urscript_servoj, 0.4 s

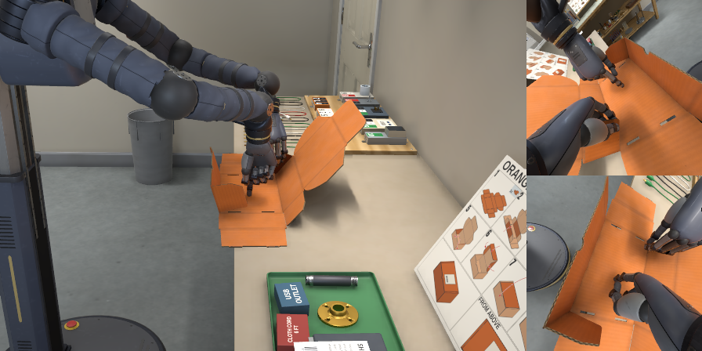R joints 65 17 -93 73 71 -68 -17, 505 -56 885, -13 -49 -86, 21 84 -50, 0, tips 32 78 94, 29 114 121, 5 40 64, -10 38 59, -22 38 54. L joints 44 30 -56 74 78 -64 -60, 548 131 888, 4 8 -100, -9 99 7, 0, tips 17 -57 121, 20 -71 125, 2 -59 130, -13 -57 121, -28 -58 109. Torso joints 835. Base. Camera 524 -1392 1505, 1 92 -40, 100 0 3
servoj([1.1288, 0.2906, -1.6167, 1.2792, 1.2453, -1.1810, -0.2900]) # right
rq_move(255) # right
set_thumb([0.032, 0.078, 0.094]) # right
set_index([0.029, 0.114, 0.121]) # right
set_middle([0.005, 0.040, 0.064]) # right
set_ring([-0.010, 0.038, 0.059]) # right
set_little([-0.022, 0.038, 0.054]) # right
servoj([0.7668, 0.5272, -0.9811, 1.2836, 1.3626, -1.1109, -1.0468]) # left
rq_move(255) # left
set_thumb([0.017, -0.057, 0.121]) # left
set_index([0.020, -0.071, 0.125]) # left
set_middle([0.002, -0.059, 0.130]) # left
set_ring([-0.013, -0.057, 0.121]) # left
set_little([-0.028, -0.058, 0.109]) # left
set_torso([0.835])
set_base([0.000, 0.000, 0.0000])

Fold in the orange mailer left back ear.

servoj([1.1263, 0.2710, -1.6360, 1.2467, 1.2332, -1.2018, -0.2835]) # right
set_index([0.026, 0.110, 0.122]) # right
set_ring([-0.010, 0.038, 0.058]) # right
servoj([0.6417, 0.5844, -1.0306, 1.5439, 0.8851, -0.8947, -0.6095]) # left
set_thumb([0.017, -0.085, 0.103]) # left
set_index([0.020, -0.064, 0.123]) # left
set_middle([0.007, -0.020, 0.103]) # left
set_ring([-0.012, -0.054, 0.120]) # left
set_little([-0.028, -0.059, 0.109]) # left
set_base([0.000, 0.000, -0.0004])
